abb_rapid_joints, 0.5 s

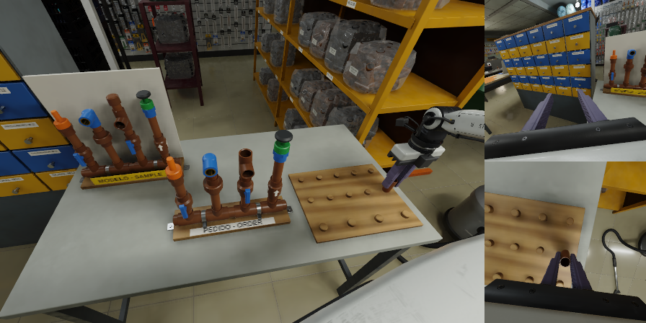R joints 76 81 -106 58 -75 64 -11, 351 -681 51, 0 0 -100, -25 -97 0, 24. L joints -36 18 40 133 -139 30 -3, 416 485 244, 96 21 -21, 21 -98 0, 62. Torso joints 396. Base. Head -24 45. Camera 144 -33 607, 65 -29 -71, -41 -91 0
T_ROB_R: MoveAbsJ [75.6,80.7,-105.8,57.8,-75.0,63.5,-11.3], vmax, fine, tool0;
T_ROB_R: g_MoveTo 23.9;
T_ROB_L: MoveAbsJ [-36.4,18.3,40.1,133.5,-139.5,30.2,-3.2], vmax, fine, tool0;
T_ROB_L: g_MoveTo 62.4;
Set_torso [396.1];
Set_base [0.0,0.0,0.0];
Set_head [-23.9,45.1];

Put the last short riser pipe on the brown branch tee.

T_ROB_R: MoveAbsJ [78.5,82.8,-104.0,60.3,-78.0,67.2,-10.1], vmax, fine, tool0;
T_ROB_R: g_MoveTo 0.0;
Set_base [-0.1,0.0,0.0];
Set_head [-23.8,45.0];
